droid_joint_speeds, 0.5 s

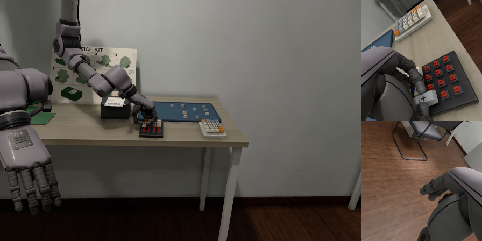R joints 22 -13 63 -16 -49 8, 611 -158 93, 0 0 -100, 100 0 0, 96, tips 15 -12 123, 26 105 124, 5 106 125, -16 106 122, -40 102 103. L joints -15 -5 89 -42 -60 76, 346 327 26, 0 0 -100, -49 -87 0, 3, tips 15 -32 109, 22 -57 110, 5 -43 71, -11 -40 63, -27 -38 57. Torso joints 612. Base. Camera 1139 -298 460, -64 67 -38, 70 71 6

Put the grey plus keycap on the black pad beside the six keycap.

[0.00, 0.00, 0.00, 0.00, 0.00, 0.00, 0.00, 0.000, 0.000, 0.000, 0.000, 0.000, 0.000, 0.000, 0.000, 0.000, 0.000, 0.000, 0.000, 0.000, 0.000, 0.000, 0.00, 0.00, -0.02, 0.00, 0.01, 0.01, 0.95, -0.001, 0.007, 0.002, 0.000, -0.006, 0.002, 0.000, 0.000, 0.000, 0.000, 0.000, 0.000, 0.000, 0.000, 0.000, 0.000, 0.000, 0.000, 0.000]
